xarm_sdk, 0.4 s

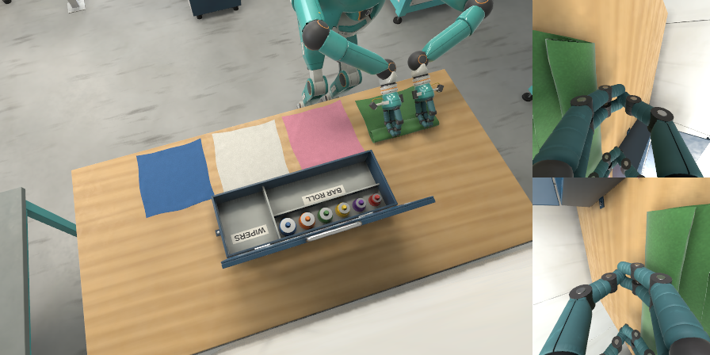R 708 -64 56, 84 -1 -55, -55 0 -84, 0, tips 0 -3 145, 12 3 146, -12 4 145. L 709 70 55, 85 -1 -53, 53 -1 85, 0, tips 0 3 145, 12 -3 146, -12 -3 146. Base. Camera 1204 -707 1180, -38 10 -92, 29 96 -2
right.set_servo_cartesian([707.7, -64.2, 55.6, -123.0, -0.7, -90.5])
right.set_gripper_position(0)
right.move_thumb(0.0, -2.6, 144.6)
right.move_index(11.5, 2.9, 146.4)
right.move_middle(-11.5, 3.9, 145.2)
left.set_servo_cartesian([708.5, 69.9, 54.9, 122.2, -0.2, 89.5])
left.set_gripper_position(0)
left.move_thumb(0.0, 2.9, 144.6)
left.move_index(11.5, -2.9, 146.4)
left.move_middle(-11.5, -3.5, 145.8)
base.move(0.0, 0.0, 0.0)

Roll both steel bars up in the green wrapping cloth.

right.set_servo_cartesian([734.9, -64.5, 47.4, -116.2, -0.9, -90.2])
right.move_thumb(0.0, -2.6, 143.8)
right.move_index(11.5, 2.9, 145.4)
right.move_middle(-11.5, 5.9, 146.2)
left.set_servo_cartesian([735.6, 69.3, 47.2, 115.2, -0.1, 89.5])
left.set_gripper_position(2)
left.move_thumb(0.0, 2.6, 143.6)
left.move_index(11.5, -2.3, 145.3)
